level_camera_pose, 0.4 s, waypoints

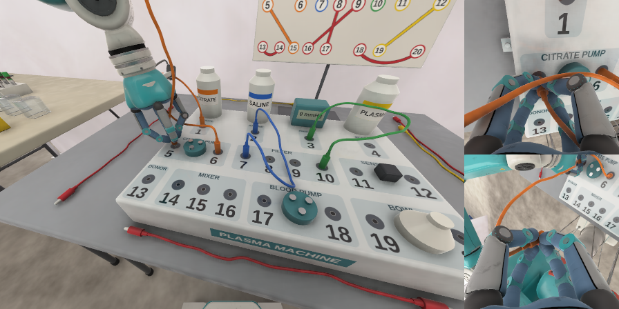R -26 -122 196, -61 79 -9, 66 44 -60, 6, tips 0 -14 121, 5 0 122, 0 5 122, -14 0 121. L -129 189 278, 19 98 -4, 83 -14 54, 6, tips 0 9 120, 9 0 120, 0 -10 120, -10 0 120. Base. Head 0 41. Camera 1050, 0 66 75, 100 0 0
R494470299439579491566544440006t500500500i500500500m500500500r500500500 L468547320519598496583486554006t500500500i500500500m500500500r500500500 B500500500 E500500

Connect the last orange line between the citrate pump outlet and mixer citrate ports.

R494470299439579491566544440000t500510494i481500487m500482487r514498491 L468549320520598496583485554000t500470471i460500453m500540454r539500454 B500500501
